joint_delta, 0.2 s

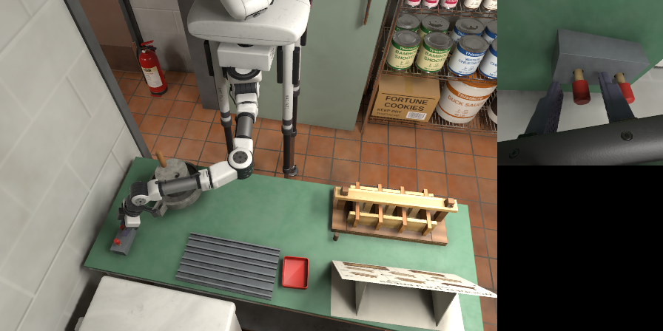R joints -15 86 88 80 -82 -60 -5, 840 -354 62, 27 -46 -85, 87 49 1, 42. Torso joints 668. Base. Camera 1321 319 1321, -55 -17 -82, -22 97 -6

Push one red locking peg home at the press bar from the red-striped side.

R501500500498500500501460 B500500500
